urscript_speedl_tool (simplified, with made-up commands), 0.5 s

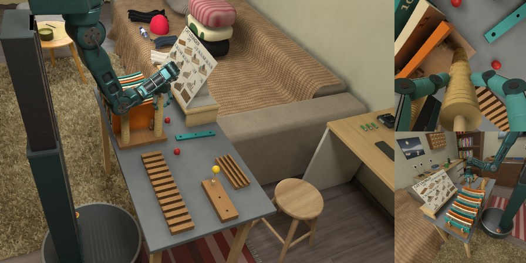R -67 1029 1333, 0 100 -1, 63 -1 -77, 33, tips 0 -25 152, 22 13 152, -21 12 152. Base. Camera 2014, 8 66 75, 99 -11 0

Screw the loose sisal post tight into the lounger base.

speedl(in_tool([-0.001, -0.001, -0.001, 0.00, -0.01, 1.91]), a=5)
rq_move(224)
set_thumb([0.000, -0.024, 0.012])
set_index([0.029, 0.018, 0.018])
set_middle([-0.030, 0.018, 0.020])
set_base([0.000, 0.000, 0.000])
